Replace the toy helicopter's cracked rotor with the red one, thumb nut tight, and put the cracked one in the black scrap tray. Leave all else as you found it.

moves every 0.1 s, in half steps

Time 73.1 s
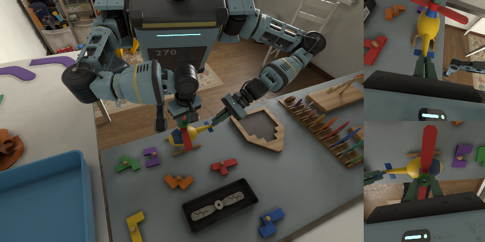C551 R505641358500600501410501456029e428591358 L538653371429564471463500593006e637597431

R499500498496608500500
R499500498496610500500
R498502497498610501500
R498502497498608501500
R498502497497608502500
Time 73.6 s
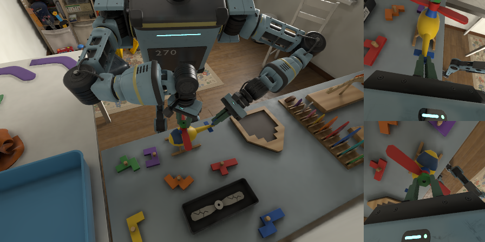C551 R506641358501600501415500552029e428593359 L538653371429564472463500593006e636597431

R496502498497608502500
R496502498498586501500
R496502498498542501500
hold
hold
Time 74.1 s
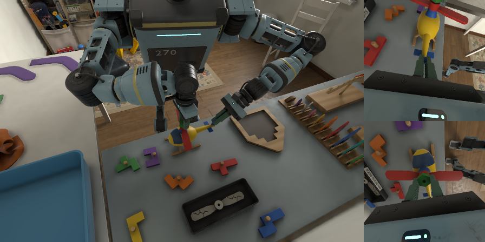C551 R506641358501600501458500591029e428595359 L537653371429564472463500593006e636597431

R496502498499500503513
hold
R497500499498500501500
hold
R501500502500492500500
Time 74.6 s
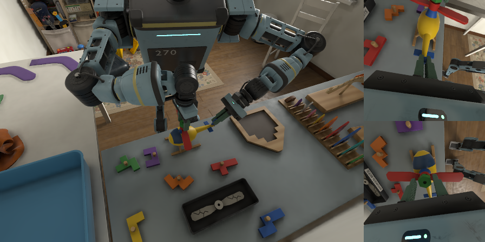C551 R505641358500600500458500591042e428595359 L538653371429564472463500593006e636597431

R501500502500454500500
R500500500500414500500
R500500500501396502500
R500500500501392502500e501482497
R502500499500392500500
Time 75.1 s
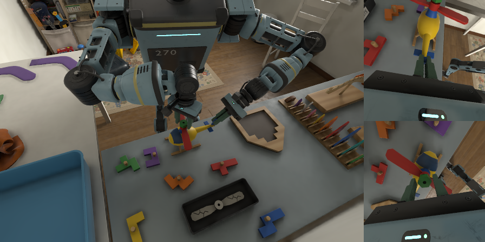C551 R505642358500600500408500540042e428593358 L538653371429564472463500593006e636597431

R500500500500392500500
R500500500500392500500
R500498500500392500500
R500500500501392502500
R500500500501390502500
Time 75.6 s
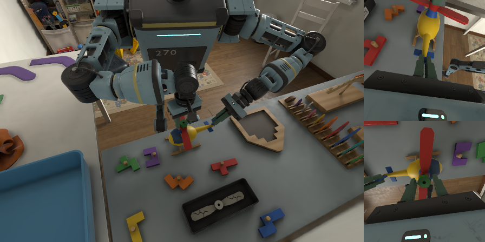C551 R505641358500600500412500453042e428591358 L538653371429564472463500593006e636597431

R500500500500390500500
R500500500500392500500
R500500500500392500500
R500500500501392502500
R500500500501392502500e502486499
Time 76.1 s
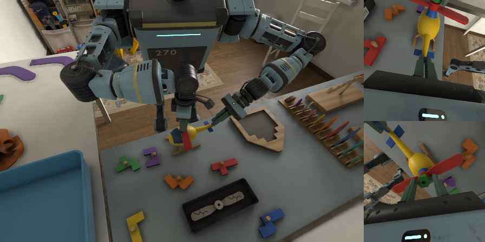C551 R505642358500600500503500400042e428589358 L538653371429564472463500593006e636597431

R501500502500392500500
R500498500500392500500
R500500500501392502500
R500500500501390502500
R500500500500390500500
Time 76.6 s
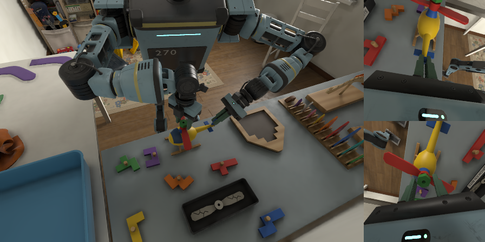C551 R505642358500600500580500441042e428587358 L538653371429564472463500593006e636597431

R500500500500392500500
R500500500501392502500
R500500500501392502500
R500500500500392500500
R500500500500392500500e497488499
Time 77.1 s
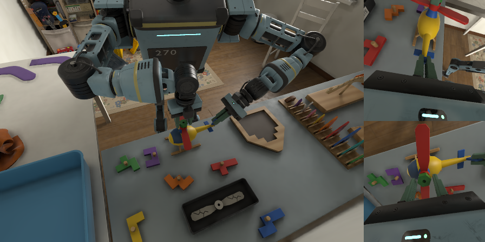C551 R505641358500600500589500546042e428586358 L538653371429564472463500593006e636597431

R500500500499398503500
R500500500499436503500
R501500502500476500500
hold
R500500500500502500477
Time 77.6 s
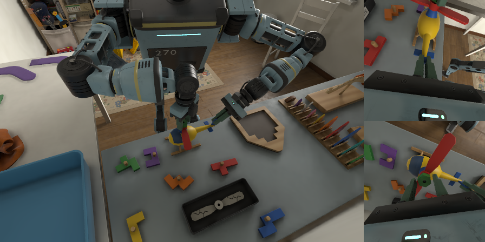C551 R505642358500600500557500582042e428585358 L538653371429564472463500593006e636597431

hold
hold
R499500498500500500500
R499500498500508500500
R499500498500544500500
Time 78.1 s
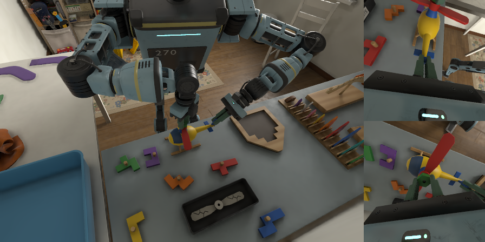C551 R505642358500600500559500581029e428585358 L538653371429564472463500593006e636597431

R499500498500584500500
R499500498499604498500
R500500500499608498500
R500500500499610498500
R502500499499610498500
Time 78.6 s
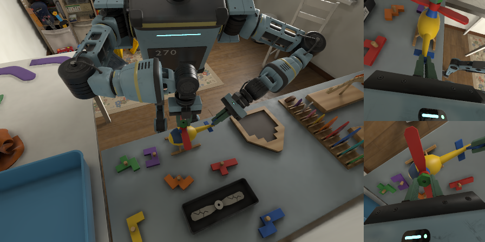C551 R505642358499600500600501504029e428586358 L538653371429564472463500593006e636597431

R502500499499608498500
R502500499498608497500
R502500499496608498500e500500500
R502500499496608498500
R502500499496608498500
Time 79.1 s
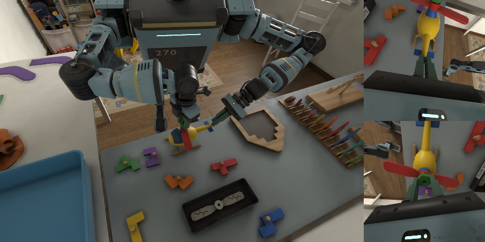C551 R505642358499600501557501418029e428587358 L538653371429564472463500593006e637597431

R502500499496610498500
R502500499496610498500
R502500499496608498500
R502500499497608499500
R501500497497608499500e500500500
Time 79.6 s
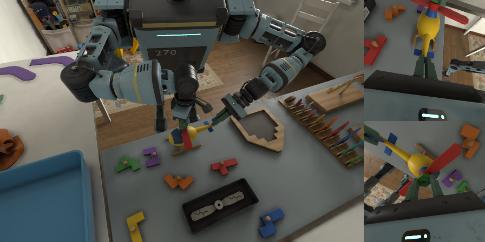C551 R505642358500600502460501408029e428590358 L538653371429564472463500593006e637597431

R501500497496608500500
R501500497496608500500
R501500497496610500500
R501500497496610500500
R499500498497608502500
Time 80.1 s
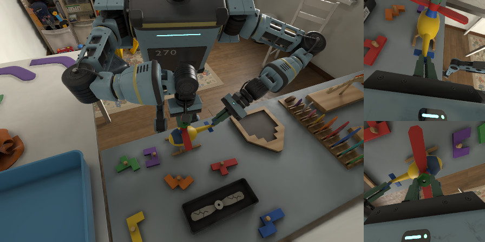C551 R506642358501600501401501485029e428592358 L538653371429564471463500593006e637597431

R498500497497608502500
R498500497497610502500
R498500497497610502500
R497500499498608501500
R497500499498600501500e500502500
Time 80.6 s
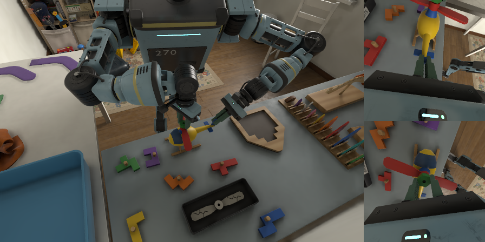C551 R506642358501600501434500575029e428595359 L538653371429564472463500593006e636597431

R496500498498564501500
R498500497498524501500
hold
hold
R497500499498500501513
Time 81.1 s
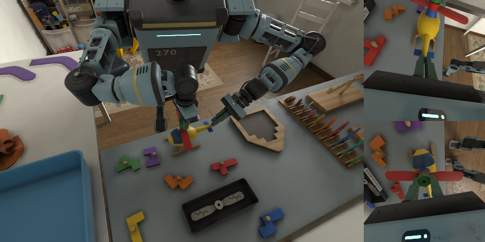C551 R506642358501600501458500591029e428595359 L537653371429564472463500593006e636598431

hold
hold
R500500500
R500500500498492501500
R500500500499454503500
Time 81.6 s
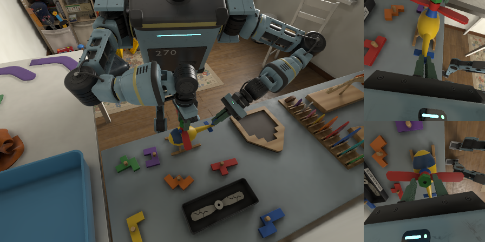C551 R505642358500600500456500590042e428595359 L538653371429564472463500593006e636597431

R500500500501414502500
R500500500501396502500
R500500500500392500500
R501500502500392500500
R500500500501392502500
